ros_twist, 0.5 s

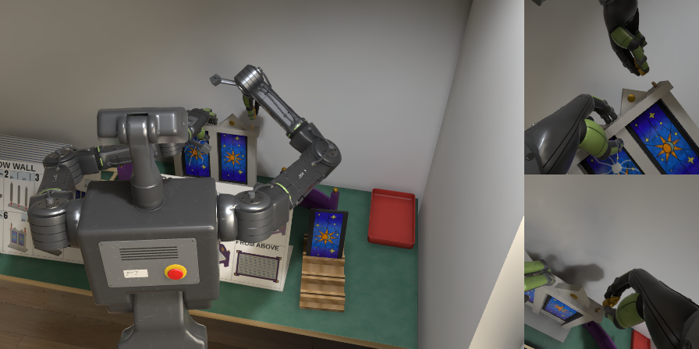R 599 -253 380, 6 -2 -100, 96 -26 6, 10, tips 15 35 123, 24 60 125, 7 61 125, -10 43 56, -22 42 51. L 607 -118 320, 58 -31 -75, -67 35 -66, 36, tips 15 -21 125, 24 -72 125, 6 -72 126, -10 -40 66, -21 -39 59. Base. Camera -905 -167 1385, 77 -6 -64, -7 -100 1

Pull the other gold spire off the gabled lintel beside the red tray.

right_twist: {linear: {x: 0.000, y: 0.000, z: 0.000}, angular: {x: 0.00, y: 0.00, z: 0.00}}
right_gripper: {position: 0.000}
right_thumb: {thumb_x: 0.000, thumb_y: 0.000, thumb_z: 0.000}
right_index: {index_x: 0.000, index_y: 0.000, index_z: 0.000}
right_middle: {middle_x: 0.000, middle_y: 0.000, middle_z: 0.000}
right_ring: {ring_x: 0.000, ring_y: 0.000, ring_z: 0.000}
right_little: {little_x: 0.000, little_y: 0.000, little_z: 0.000}
left_twist: {linear: {x: 0.001, y: -0.002, z: 0.023}, angular: {x: -0.02, y: -0.06, z: 0.00}}
left_gripper: {position: 0.031}
left_thumb: {thumb_x: 0.000, thumb_y: 0.000, thumb_z: 0.000}
left_index: {index_x: 0.000, index_y: 0.000, index_z: 0.000}
left_middle: {middle_x: 0.001, middle_y: -0.008, middle_z: 0.001}
left_ring: {ring_x: 0.000, ring_y: 0.000, ring_z: 0.000}
left_little: {little_x: 0.000, little_y: 0.000, little_z: 0.000}
cmd_vel: {linear: {x: 0.000, y: 0.000}, angular: {z: 0.000}}
